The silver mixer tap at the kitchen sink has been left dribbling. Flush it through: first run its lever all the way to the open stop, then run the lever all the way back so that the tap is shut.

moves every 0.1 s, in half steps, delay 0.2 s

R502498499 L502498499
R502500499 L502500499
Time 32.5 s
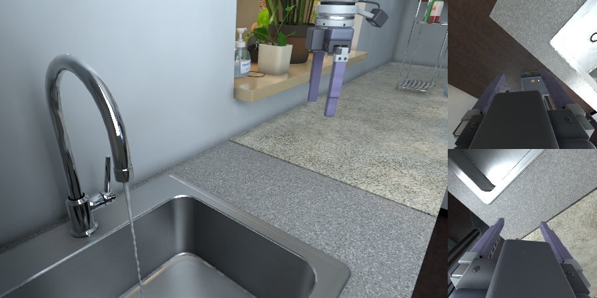C526 R549541393500600500492500600080e570479379 L487541216500600500492500600080e512479218

R502508499e500510500 L502508499e500510500
R502520499e500522500 L502520499e500522500
R502530499e500534500 L500532500e500534500
R500540500e500540500 L500540500e500540500
R500548500e500544500 L502548499e500544500
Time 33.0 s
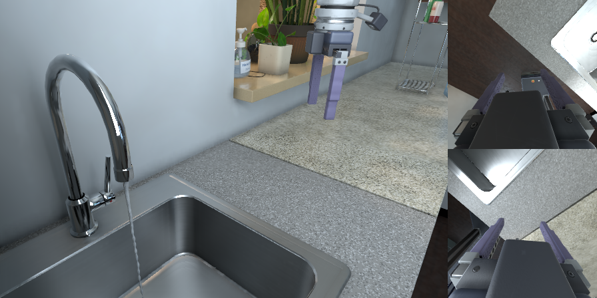C526 R549544393500600500492500600080e570481379 L487544216500600500492500600080e512481218

R502556499e500544500 L502556499e500544500
R502556499e502544499 L502556499e500544500
R502554499e500544500 L502554499e500544500
R502556499e500544500 L502556499e500544500
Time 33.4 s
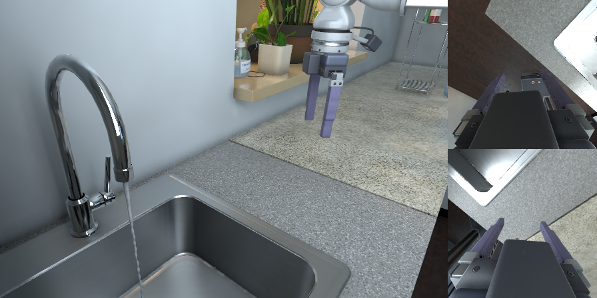C526 R549553393500600500492500600080e570490379 L487553216500600500492500600080e512490218

R502556499e500544500 L502556499e500544500
R502554499e500544500 L502554499e500544500
R502558499e500544500 L500558500e500544500
R500556500e500544500 L500558500e500544500
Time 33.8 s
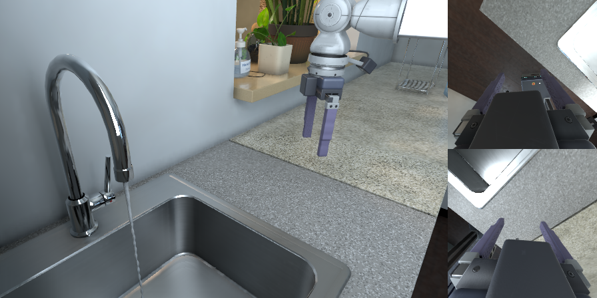C526 R549563393500600500492500600080e570500379 L487563216500600500492500600080e512500218

R500554500e500544500 L502556499e500544500
R502556499e500544500 L502556499e500544500
R502554499e502544499 L502554499e500544500
R502556499e500544500 L502556499e500544500
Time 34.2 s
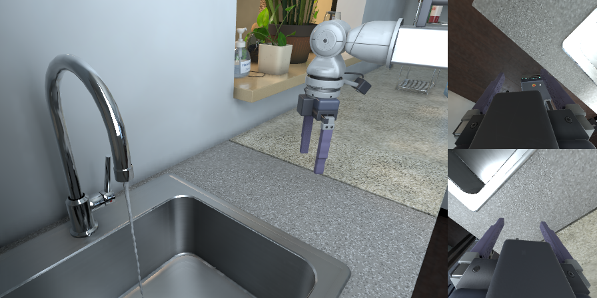C526 R549573393500600500492500600080e570510379 L487573216500600500492500600080e512510218

R502554499e500544500 L502554499e500544500
R502556499e500544500 L502556499e500544500
R500556500e500544500 L500556500e500544500
R500550500e500544500 L500552500e500544500
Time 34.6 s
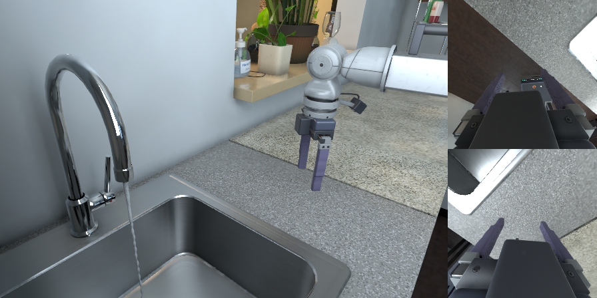C526 R549583393500600500492500600080e570520379 L487583216500600500492500600080e512520218

R502544499e500544500 L502544499e500544500
R502528499e502532499 L502530499e500532500
R502512499e500514500 L502512499e500514500
hold
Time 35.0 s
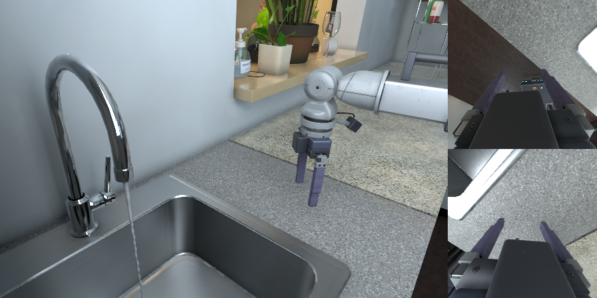C526 R549592393500600500492500600080e570530379 L487592216500600500492500600080e512530218

hold
R477496501500496506500
R452498502499492511500
R422496503497488518500
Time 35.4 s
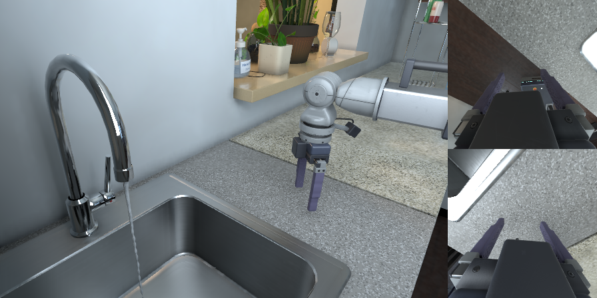C526 R549595393500600500492500600080e570532379 L487595216500600500492500600080e512532218

R399494504497484524495
R392490505498484525500
R390488504496484527490
R391484501496482527500
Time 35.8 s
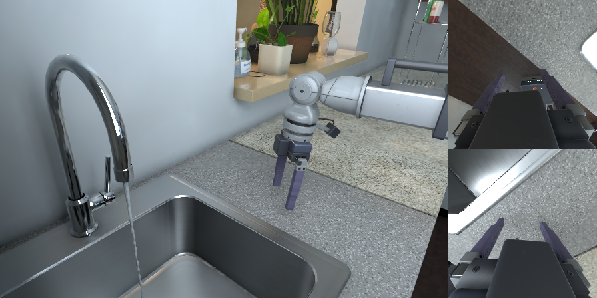C526 R534594394488599497484501599080e562532382 L487595216500600500492500600080e512532218

R388480501498482528491
R388478501496482529500
R391474498495482528493
R392472497495482528500
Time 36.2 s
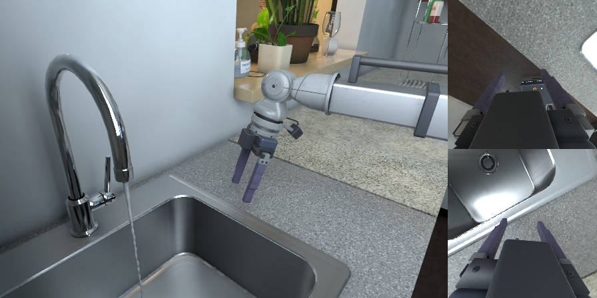C526 R510592394470595492471498596065e550532386 L487595216500600500492500600080e512532218

R392468497496482529493
R394466496496482529500
R397462490496482529491
R399458486497480531500
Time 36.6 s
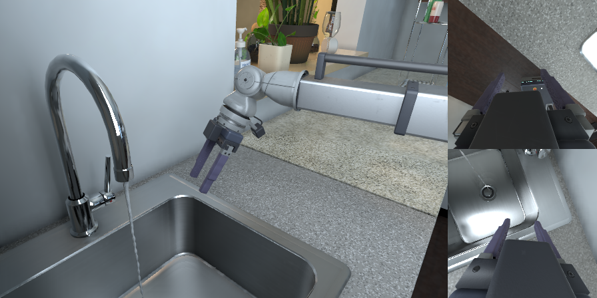C526 R485586394453587484459495591051e537532391 L487595216500600500492500600080e512532218

R399456483497480531500
R416458482496482527500
R434462480497486524500
R456470482497490518500
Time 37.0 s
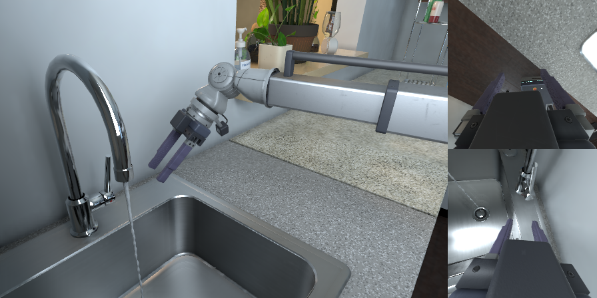C526 R463579392439574474448487584042e524532395 L487595216500600500492500600080e512532218

R470478483498494513497
R487488490500496506497
R496494495500498503497
hold
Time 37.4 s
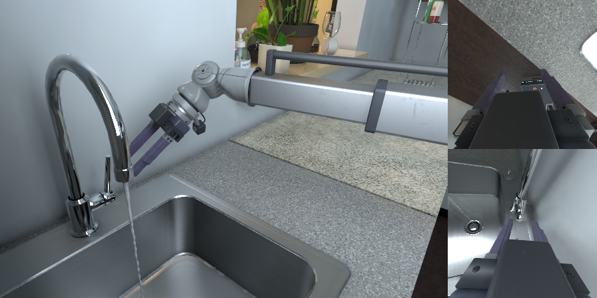C526 R452573388432565467443481580042e517532396 L487595216500600500492500600080e512532218

R503496500500500500497
hold
hold
hold
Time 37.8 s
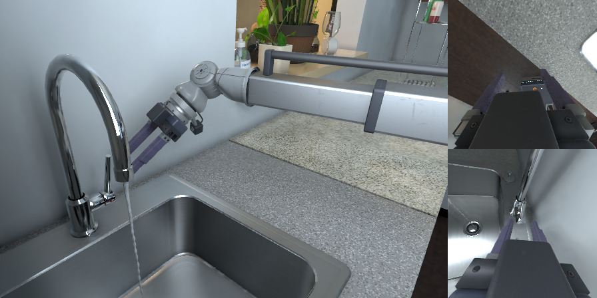C526 R451573387432565466443481580039e516532396 L487595216500600500492500600080e512532218

hold
R487496488499502498500
R472496476499502498495
R461496470
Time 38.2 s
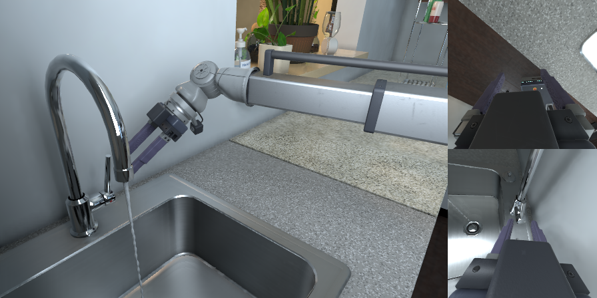C526 R451573388432565466443481580039e516532397 L487595216500600500492500600080e512532218

R461496470
R469496476
R480496483500500500495
R491496492
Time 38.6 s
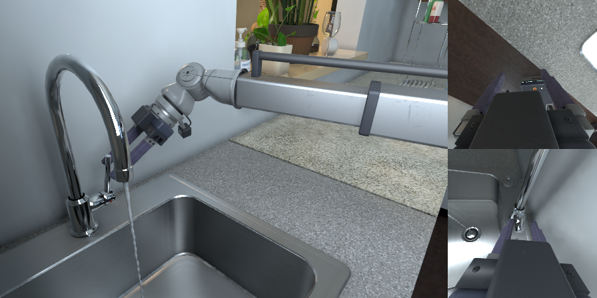C526 R444573382432565467443482580034e509532392 L487595216500600500492500600080e512532218

R499496496500500500495
hold
R503496500500500500495
hold
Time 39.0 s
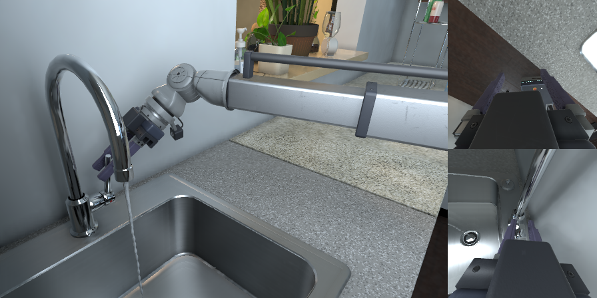C526 R441573380432565466443482580024e506532390 L487595216500600500492500600080e512532218

R503496500500500500495
hold
R502496499500500500496
hold
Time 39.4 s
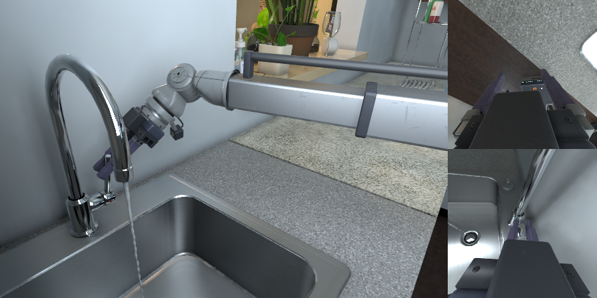C526 R441573380432565466443482580014e506532390 L487595216500600500492500600080e512532218

R502496499501500502497
hold
hold
hold
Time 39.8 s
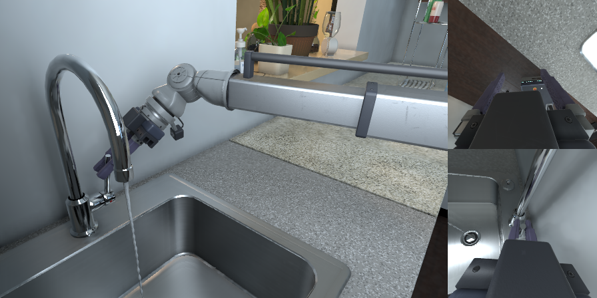C526 R441573380432565466443482580011e506532390 L487595216500600500492500600080e512532218

hold
hold
R504496499505498503500
R507496496512494505500
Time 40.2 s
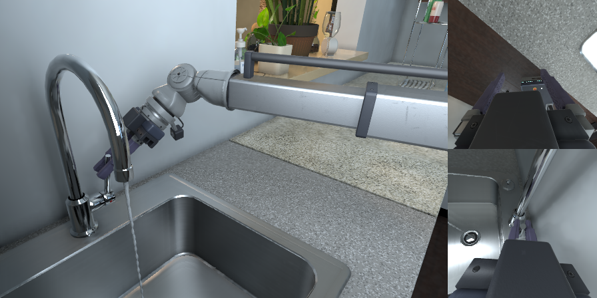C526 R441573380432565466443482580011e506532390 L487595216500600500492500600080e512532218

R509498495519492507500
R510500494522492507500
R513500494521492506500
R513500494521490506500
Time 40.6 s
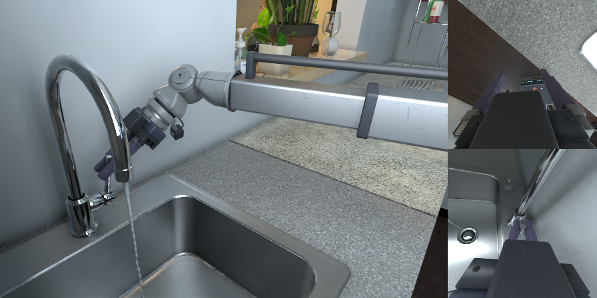C526 R441573379431565468441475577012e508532389 L487595216500600500492500600080e512532218

R512502495524490506500
R509502495524490506500
R509502495524490506500
R510502497525488505500
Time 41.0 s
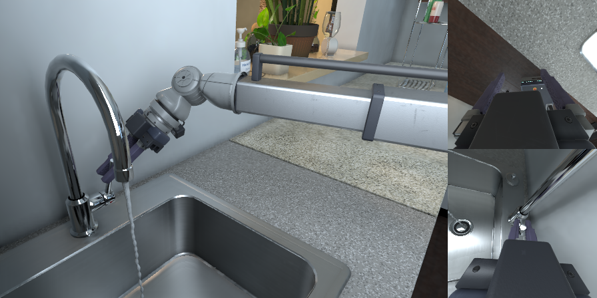C526 R443574378431567472437463568012e510532385 L487595216500600500492500600080e512532218

R510502497525486505500
R510502497527486504500
R510504497528486505500
R510504497529484504497
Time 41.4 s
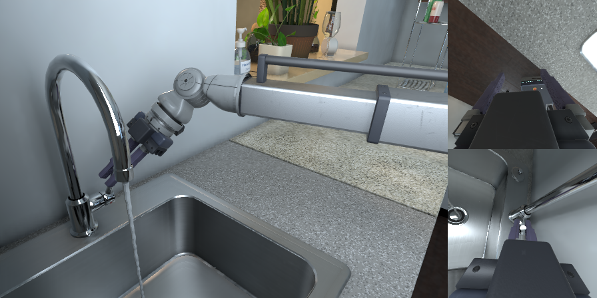C526 R445575377431568476433453557011e511532382 L487595216500600500492500600080e512532218

R507502496528482505500
R507502496528482505500
R506502498524486503500
R504500499518488503500
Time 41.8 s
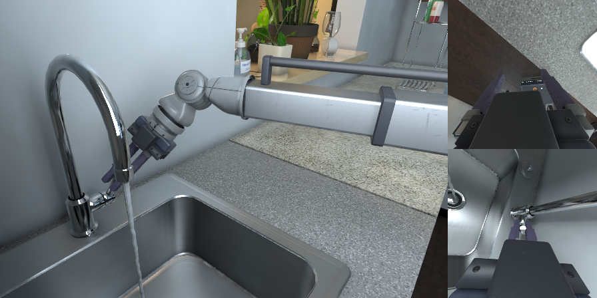C526 R447577375433571481428442537011e513532378 L487595216500600500492500600080e512532218

R503498500515490503500
R503498500515490503500
R503498500517490504500
R504500499517490501500
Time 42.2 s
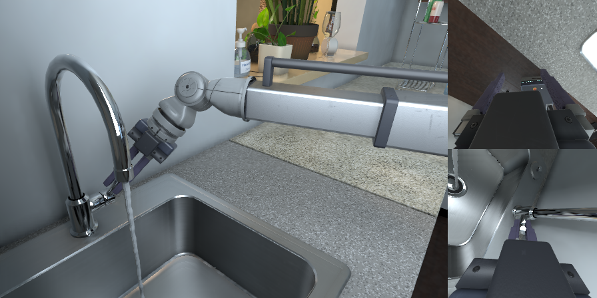C526 R448578375434573483425437522011e513532376 L487595216500600500492500600080e512532218

R500498500500500500505
hold
hold
L498500501
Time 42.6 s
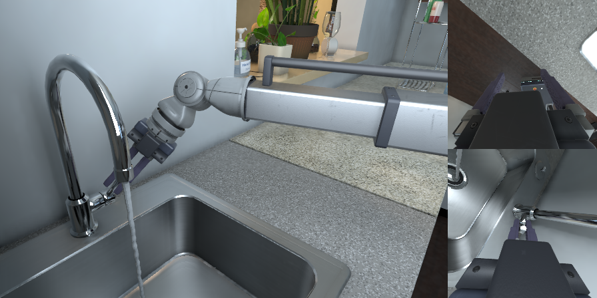C526 R448578375435574485424436515012e512532376 L488594216500600500492500600080e512532218

hold
hold
hold
R500496500494504502500
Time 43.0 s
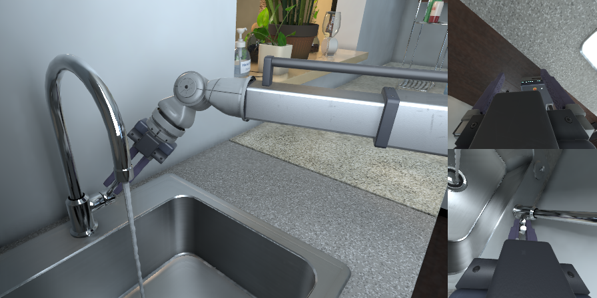C526 R448578375434574484425437516012e512532376 L488594216500600500492500600080e512532218

R497492503486512502500
R494488502479516502500
R491486505476520502505
R491484505474520501500
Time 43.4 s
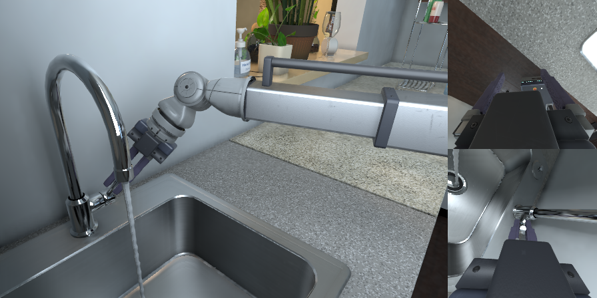C526 R448578375434573484425438522011e512532376 L487595216500600500492500600080e512532218

R491484505474518501500
R491486505476516499500
R491486505476516499500
R491486505476516499500
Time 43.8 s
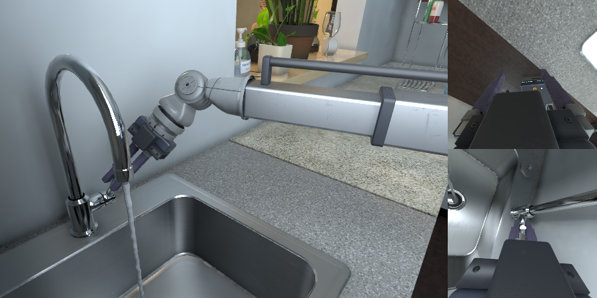C526 R447577376432571481428443540011e512532379 L487595216500600500492500600080e512532218

R491486505477514498500
R491486505479514500500
R490486506479514500500
R490486506480512498500
